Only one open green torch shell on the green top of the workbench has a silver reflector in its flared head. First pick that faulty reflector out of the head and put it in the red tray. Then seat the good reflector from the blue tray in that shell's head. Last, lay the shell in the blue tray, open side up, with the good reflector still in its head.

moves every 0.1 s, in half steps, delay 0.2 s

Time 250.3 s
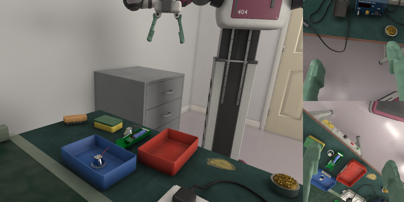C517 R513506444500600500599500485100e479466491 L640526362458569441410475535100e690507444

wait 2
R498500499500504500500
R499502497499510502500
R498502495497516501500
R497502492497522501500
R493504489497528501500
R492506486495534502500
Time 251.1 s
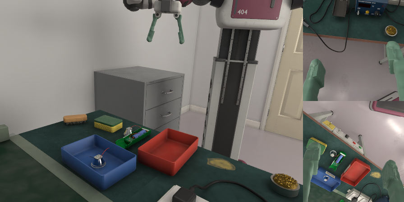C517 R513507443499600499596501474100e479467490 L640526362458569441410475535100e690507444

R492506486495540502500
R491506484493546502500
R490506481492552503500
R488508481490558503500
R489510479489562500500
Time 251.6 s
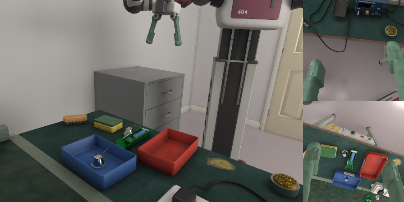C517 R510508439495600494578500438100e480470489 L640526362458569441410475535100e690507444

R487510478489566500500
R485508477489570500500
R486508475487576499500
R486510475484578496500
R484510475482580495500
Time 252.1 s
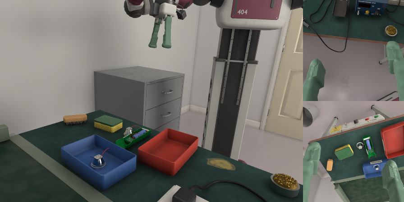C517 R507511433490599489524491403100e481474487 L640526362458569441410475535100e690507444

R484510475482584495500
R484508475482586495500
R484510475481586495500
R484510475479588494500
R484508475478588491500
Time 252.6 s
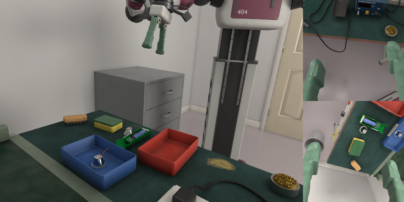C517 R502514426483597483448476418100e483479484 L640526362458569441410475535100e690507444

R483508477476588491500
R485510477476588491500
R485510477474586490500
R484508479474584490500
R486508482474582490500
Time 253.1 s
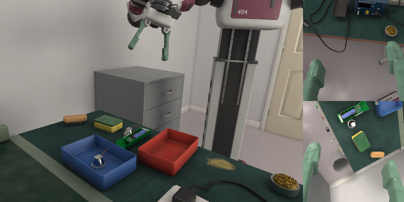C517 R498516419475595479404473490100e486484481 L640526362458569441410475535100e690507444

R487508482474580490500
R487508482474578490500
R489508483474574490500
R489506485474570490500
R490506488476566491500
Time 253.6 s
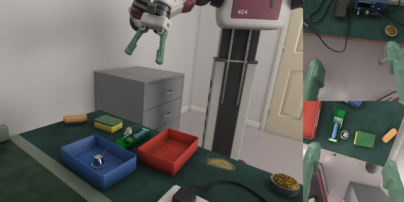C517 R494519414468592477424489564100e489488478 L640526362458569441410475535100e690507444

R492506488478562491500
R492506488478556491500
R493504489479550492500
R495504492481546495500
R494504493482542495500
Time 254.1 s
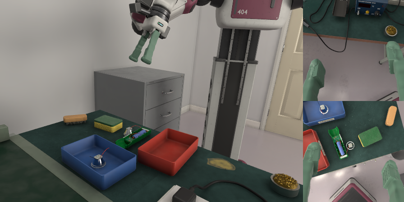C517 R492520410463590477470511595100e491491475 L640526362458569441410475535100e690507444

R496504494485536494500
R496504494487530495500
R497502497491524496500
R497502497492518499500
R499500497494512500500
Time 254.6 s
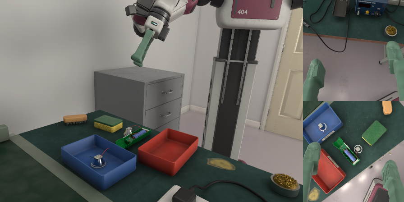C517 R491521409460589478502525597100e493493474 L640526362458569441410475535100e690507444

R500500500
hold
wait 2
R500502500
R500506500e500506500 L500498500e501502496
R500512500e500512500 Le504506495
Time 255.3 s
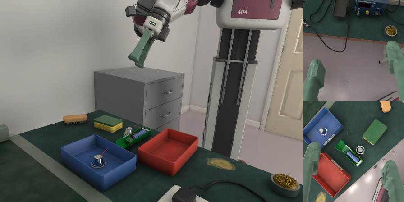C517 R490522408459588478508528596100e493493474 L640526362458569441410475535100e690507444

R500516500e498516499 Le505510491
R500522500e498522499 Le508512490
R500526500e498526499 Le509514488
R500530500e500530500 L500498500e508516486
R500534500e500534500 Le508516484
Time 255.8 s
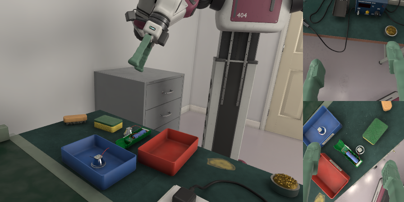C517 R490526408459588478508528596100e493498474 L640526362458569441410475535100e691510442

R500536500e500536500 Le509518482
R500538500e500538500 Le509518482
R500540500e500540500 Le509518482
R500542500e500542500 Le507518481
R500542500e500542500 Le508518479
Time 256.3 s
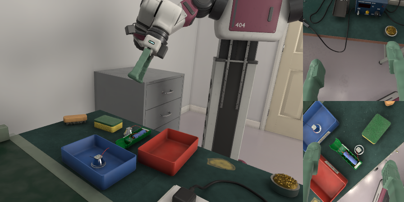C517 R490536408459588478507528596100e493509474 L640526362458569441410475535100e694515437

R500542500e500542500 Le508516479
R500540500e500540500 Le507516481
R502538501e500538500 Le505516481
R502536501e498538499 Le505516482
R500532500e498534499 L500500500e504514484
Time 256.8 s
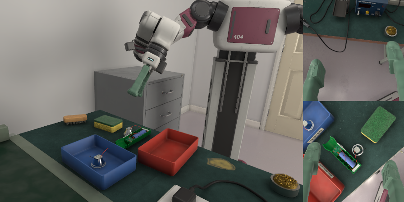C517 R490548408459588478508528596100e493520474 L640526362458569441410475535100e696520432

R500528500e498528499 Le503512486
R500524500e498524499 Le502510490
R500520500e500520500 L500502500e501508492
R500514500e500514500 Le500506494
R500510500e500508500
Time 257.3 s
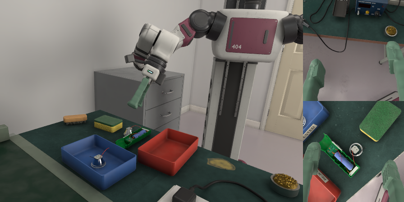C517 R490556408459588478508528596100e493528474 L640526362458569441410475535100e697523429

hold
hold
hold
R500506500500500500460
R501512498500500500460
R501516496500498500460
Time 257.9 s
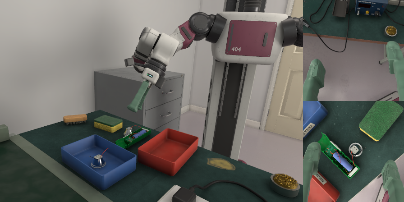C517 R490558408459588478507528596100e493529474 L640526362458569441410475535100e697523428

R501516496
R501514496500500500460
R501514496500498500460
R501514496500498500460
R501514496498498499460
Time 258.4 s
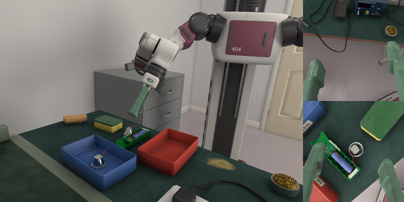C517 R491562407459588478507527596079e495532474 L640526362458569441410475535100e697523428

R500516496498500499460
R499518497500500500461
R501518498
R500518496500498500500
R497518497
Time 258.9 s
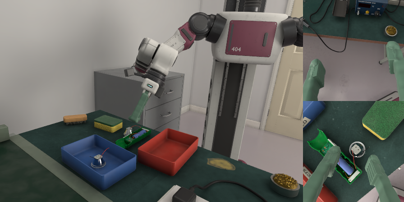C517 R491566406459588477506528596034e497535475 L640526362458569441410475535100e697523428

R499518497
R499518497
R497518497
hold
hold
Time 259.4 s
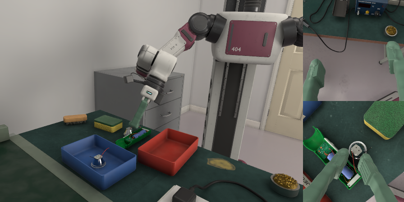C517 R490571405460588477505528596018e499537475 L640526362458569441410475535100e697523428

hold
R499500502500500500482
hold
hold
hold
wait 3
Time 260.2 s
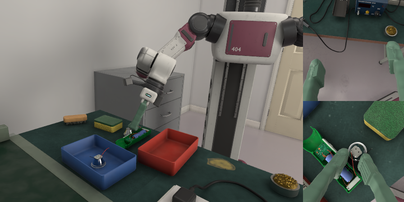C517 R490572405460588477505528596018e499537476 L640526362458569441410475535100e697523428

hold
hold
hold
hold
hold
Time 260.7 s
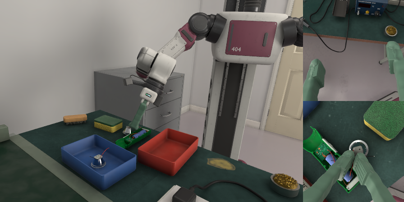C517 R490572405460588477505528596000e499537476 L640526362458569441410475535100e697523428

R500496500
R500488500
R500476500
R500466500
R500466500
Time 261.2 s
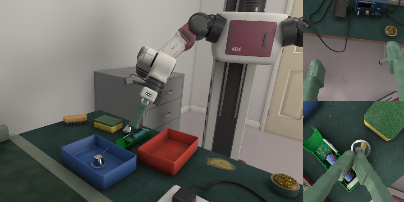C517 R490570405460588477505528596000e498536475 L640526362458569441410475535100e697523428

R500474500
R500484500
R501492498
hold
R500500500
